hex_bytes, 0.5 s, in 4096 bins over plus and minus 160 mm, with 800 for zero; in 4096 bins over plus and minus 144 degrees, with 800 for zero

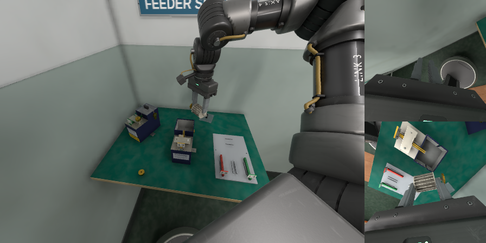R 72 294 424, -1 100 0, -60 -1 80, 49. L -335 204 29, -47 85 -23, 65 51 56, 16. Base. Head -26 42. Camera 526, 0 66 75, 100 0 0

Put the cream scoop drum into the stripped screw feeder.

9DA99DA4C8018055F1A40800800800800800800DAA800800800800800
